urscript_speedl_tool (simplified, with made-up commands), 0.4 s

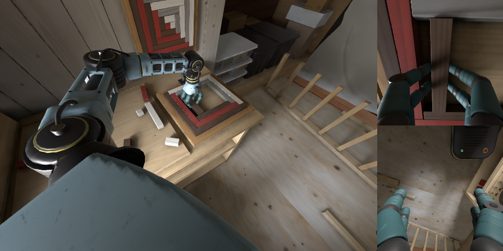R 434 343 -85, 0 100 0, -79 0 61, 112, tips 19 -66 131, 19 66 131, -19 66 131, -19 -66 131. L 17 508 506, 0 100 0, 83 1 55, 24, tips 18 20 131, 19 -20 131, -19 -20 131, -19 20 131. Base. Head 38 55. Camera 552, 0 82 57, 100 0 0

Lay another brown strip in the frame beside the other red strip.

right: speedl(in_tool([0.000, 0.000, 0.000, 0.00, 0.00, 0.00]), a=5)
right: rq_move(0)
right: set_thumb([0.000, 0.000, 0.000])
right: set_index([0.000, 0.000, 0.000])
right: set_middle([0.000, 0.000, 0.000])
right: set_ring([0.000, 0.000, 0.000])
left: speedl(in_tool([0.001, 0.000, 0.006, 0.00, 0.00, 0.00]), a=5)
left: rq_move(235)
left: set_thumb([0.000, 0.003, 0.000])
left: set_index([0.000, -0.005, 0.004])
left: set_middle([0.000, -0.004, 0.001])
left: set_ring([0.000, 0.006, 0.005])
set_base([0.000, 0.000, 0.000])
set_head([0.00, 0.00])
